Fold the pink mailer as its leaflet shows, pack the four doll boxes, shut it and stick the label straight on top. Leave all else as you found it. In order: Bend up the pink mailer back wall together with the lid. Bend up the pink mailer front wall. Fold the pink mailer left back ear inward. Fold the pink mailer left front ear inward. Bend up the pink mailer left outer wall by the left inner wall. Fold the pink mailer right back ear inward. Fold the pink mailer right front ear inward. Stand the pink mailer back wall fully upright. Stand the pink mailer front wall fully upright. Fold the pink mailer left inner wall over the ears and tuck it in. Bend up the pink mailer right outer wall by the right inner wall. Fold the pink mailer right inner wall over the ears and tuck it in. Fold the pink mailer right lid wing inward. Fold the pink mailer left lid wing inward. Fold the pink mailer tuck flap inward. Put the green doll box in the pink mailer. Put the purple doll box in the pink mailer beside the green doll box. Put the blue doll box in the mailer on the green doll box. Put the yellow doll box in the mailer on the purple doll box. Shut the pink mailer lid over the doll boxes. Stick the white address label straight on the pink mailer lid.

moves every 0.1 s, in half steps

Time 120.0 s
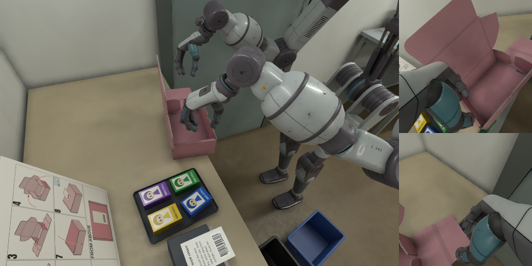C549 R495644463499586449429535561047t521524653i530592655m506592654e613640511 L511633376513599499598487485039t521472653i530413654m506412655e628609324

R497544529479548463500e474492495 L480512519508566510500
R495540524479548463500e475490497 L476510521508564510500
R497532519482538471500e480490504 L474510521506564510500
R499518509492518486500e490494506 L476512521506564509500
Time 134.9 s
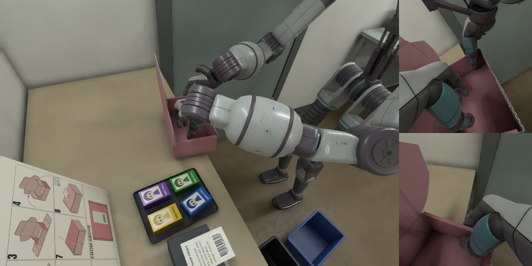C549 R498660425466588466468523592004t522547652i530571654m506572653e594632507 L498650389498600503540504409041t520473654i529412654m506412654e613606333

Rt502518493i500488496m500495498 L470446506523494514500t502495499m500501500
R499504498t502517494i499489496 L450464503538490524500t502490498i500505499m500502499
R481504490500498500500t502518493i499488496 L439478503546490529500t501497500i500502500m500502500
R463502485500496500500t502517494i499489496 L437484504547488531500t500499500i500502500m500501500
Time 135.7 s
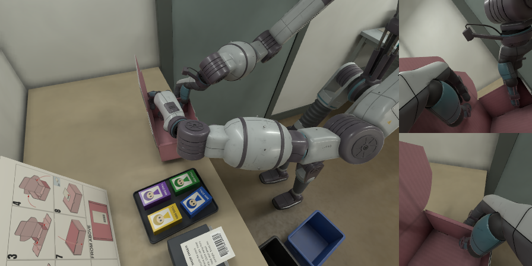C549 R486661419468588464464523590004t522547652i529571654m506571653e587628501 L472636394459573555538568438002t523448648i530429651m506422652e612615349

R458504481500494500500t503527489i499481493m500492497 L461500542524496521500t501489496i500508498
R460502482498494501500t503527489 L470498558510500513500t498519506i500489504m500496503
R477500490 L476502568503504512500
R493502499 L481506570502504510500
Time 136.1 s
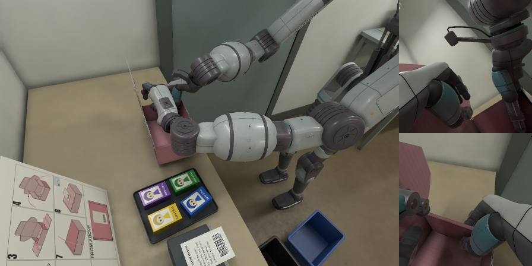C549 R480661416469588463461523589004t521547652i529571654m505572654e583626497 L465636407452563561529577443021t522461652i530421654m506420654e606615362

Rt503524490i500483493m501493497 L484506567502504510500
Rt503520493i500487495m501494498 L486506560501504508500t500502501
Rt503519493i500488495 L491518541
R502502499 L496528521501500502500
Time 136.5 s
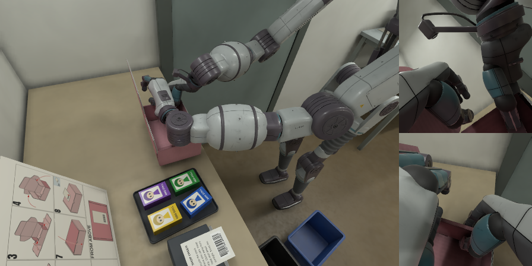C549 R479661416469588463461523589005t521546652i530571654m506572654e583626497 L462638418450560563524579444025t521465653i530420654m506420655e602614371

L500528506
Rt502519493 L501520502
Rt502520493i500487495 L502520499
Rt503523491i500485494m500493497 L500522500t500505501
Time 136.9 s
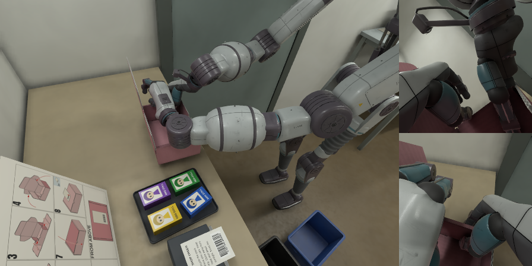C549 R480661416469588463461523589004t522547652i530571654m506572654e583626497 L462641418450559563523579444017t522457652i530420654m506420655e601614372

Rt503526489i499483493m500492496 L500520500t500508501
Rt503525490 Lt500512502
Rt502518493i499488495m500495497 Lt499515503
Rt502512496i500492497m500497499 Lt499517504
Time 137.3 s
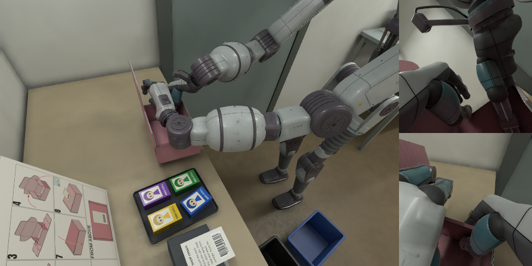C549 R480661416469587463461524589004t521547652i529571654m506572654e583626497 L462642418450560563524579444015t522455651i530420654m506420655e601614372

Rt501504499i500497499m500499500 Lt499519504
Rt500499500i501500500m501500500 L500514500t499520503
Ri500501500m500500499 L500516500t499521503
Rm500501500 L500518500500502500500t499522503
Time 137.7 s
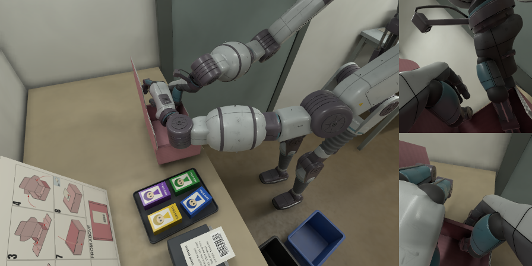C549 R480661416468587463461524589008t521545653i530573655m506574654e583626497 L463641418450560563523579443019t521459652i530420654m506420655e601614372

Rt500500499m500501500 Lt499522503
Rt500498500i500502500m500502500 Lt499523503
Rt500498500 Lt500524503
Lt500525503
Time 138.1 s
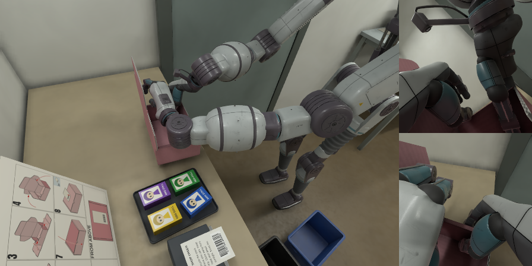C549 R480661416469587463461524589012t521543652i530575654m506575654e583626497 L463641418450560563523579443020t521459652i530420654m506420655e601614372

Rt500495500i500503500m500503500 Lt500526503
Ri500503500 Lt500527503
Rt500496501 L497522499t501528503
Rt500497501i500502500m500502500 Lt501528503
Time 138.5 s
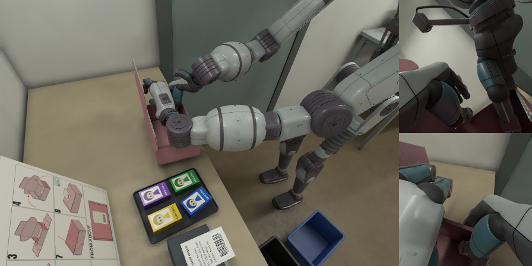C549 R480661416469587463461524589020t521538653i530578654m506578654e583626497 L463641418450560563523579443021t521461652i530420654m506420655e601614372

Rt500497500i500503500m500503500 Lt501529503
Rt500497500 Lt501530502
Lt501530502
L497524499t501530502
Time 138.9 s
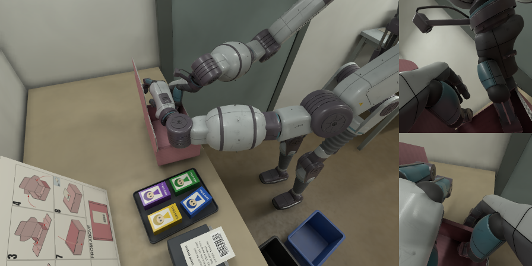C549 R480661416469587463461524589025t521535653i530581655m506581654e583626497 L463641418450560563523579443022t521462653i530420654m506420655e601614372

L497518499t501530502
L497512499t502530502
L497506499t502529502
L498500501e504500494
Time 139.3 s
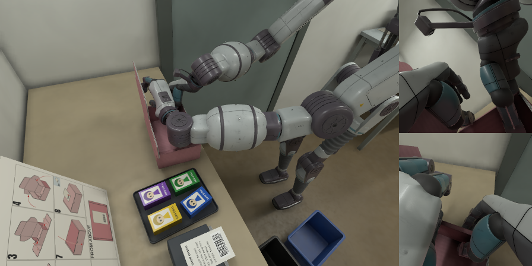C549 R480661416469587463461524589026t521535653i530581655m506581654e583626497 L463639418450560563523579443032t521472654i530420654m506420655e601614372

L498490501
L497482499t502517500
L499486498t501509500
Rt501501500 Lt501500500
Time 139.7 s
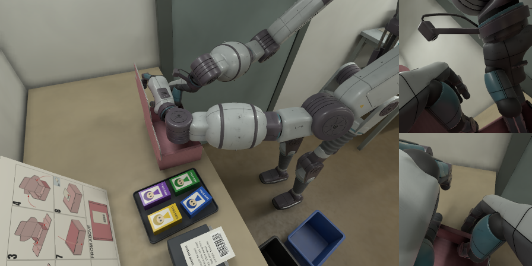C549 R479661416469587463461524589027t521534653i530581655m506581654e583626497 L462635418451560563523579443048t522488655i530420654m506420655e602614370

Lt500493500
Lt499486499
Lt499482499
Lt499485498
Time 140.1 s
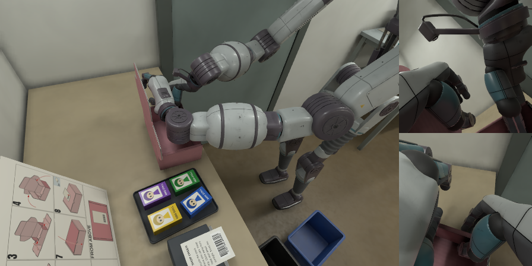C549 R479660416468587463461524589026t521535653i530581655m506581654e583626497 L462635418450560563523579443032t522471654i530420654m506420655e602614370

R503506501
R505506502 Lt500496499
Lt500498500
hold
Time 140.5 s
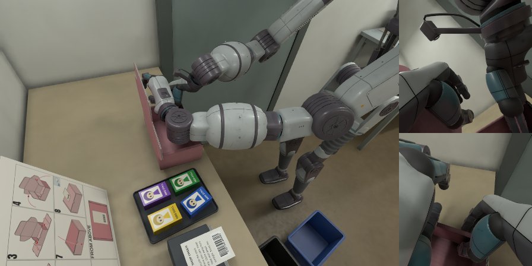C549 R480661416468587463461524589026t521535653i530581655m506581654e583626497 L462635418450560563523579443025t522465653i530420654m506420655e602614370

hold
hold
R507480501504490500500t500498500i500502500m500502500 L516502465496486495500
R512458502509480501500e485488528 L530502431491474493500
R512444502509478501500t500497500i500503500m500503500e481484532 L539502421488472492500
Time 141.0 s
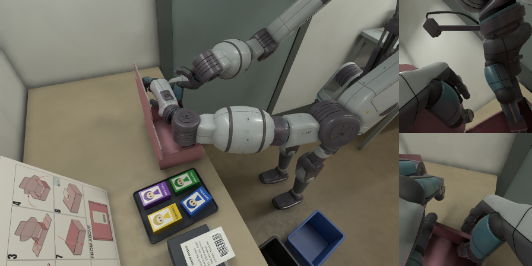C549 R481657417471588464455521587028t521533653i530582655m506582654e582625500 L465636411447564556531576443025t522465653i530420654m506420655e610620365

R508442503507478497500e478480524 L537498431487476488500t500502500i500498500m500498500
R481448512503480481500t500498500i500502500m500502500e460466508 L532502441483484479500t500503500i500497500m500497500
R451450518497480467500 L528504452476492469500t500502500i500498500m500498500
R430444524483468474500t500498500i500503500m500502500 L522504459472496464500t500504500i500496500m500496500
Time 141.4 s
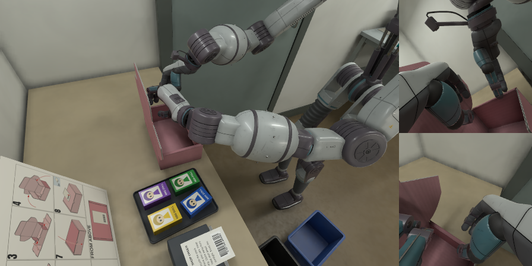C549 R478644419487592462444525579033t521531653i530585655m506585654e573618502 L473636397451578539549561438030t521467653i530417654m506417655e620620349

R424438531467456494500i500502500 L523506460472498464500t500501500i500499500m500499500
R425434539458452508500t500497500i500503500m500503500 L525506466472498462500t500504500i500496500m500496500
R425428539454452514500t500498500i500501500m500502500 L525502470472498462500t500501500i500499500m500499500
R429432533451452518500t500497500i500503500m500503500e494478559 L522504469472498462500t500504500i500496500m500496500
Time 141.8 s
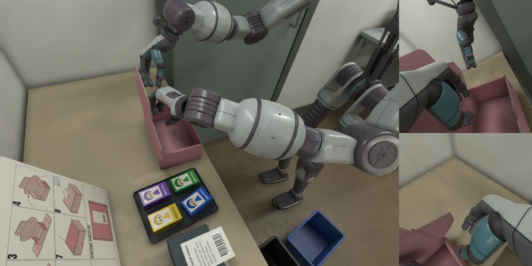C549 R463630424504579438422541547038t521529653i530588655m506588654e569611514 L479638389475595519563531429036t521470653i530414654m506414655e615610337

R435444526454452519500i500501500m500501500 L519512466474498463500t500501500i500499500m500499500
R447454517463452526500t500497500i500503500m500503500 L514520471479498470500t500504500i500496500m500496500
R461460510472452533500i500501500m500501500 L511530478482500477500t500501500i500499500m500499500
R474468500478452537500t501498500i500502500m500502500 L506538489490504487500t500504500i500496500m500496500
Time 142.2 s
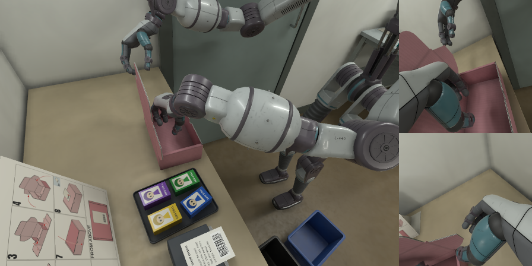C549 R452618427519562424406533503044t521526653i530590655m506590654e566607520 L483643382497600503568504427042t521473653i530411654m506411655e609602335

R481472490481452538500 L500542496t500501500i500499500m500499500
R477482481483454537500t500498500i500502500m500502500 L499552498500504500500t500505500i500496500m500496500
R469490476484458535500 L497556497500506500500t500502500i500499500m500499500
R452494468489476522500 L494554496500506500500t500504500i500496500m500496500
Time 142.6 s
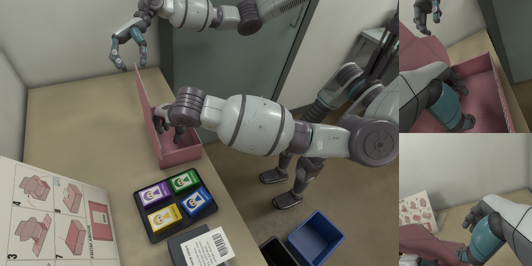C549 R447613424530559425406505467048t521524653i530592655m506592654e560602513 L483653381499600502566502425049t521476653i530407655m506407655e608604338

R440502460t500499500i500501500m500501500 L495554498500506500500t500501500i500499500m500499500
R431506453t500499500 L497556499500506500500t500504500i500496500m500496500
R428506451 L497550499498504501500t501505500i500496500m500496500
R451504466 L499532498
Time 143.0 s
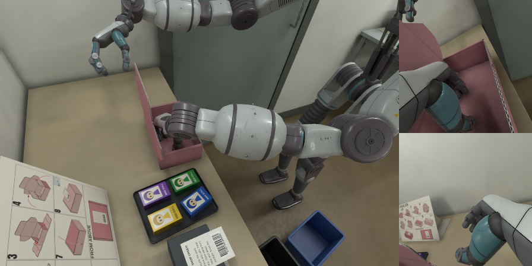C549 R433613415531558425407501463049t521523653i530593655m506593654e549587497 L482663381499600501563502422056t522480653i530404655m506403655e606605342

R481506486 L504524498500502500500
Lt499503500
Lt499504501
Lt499504501
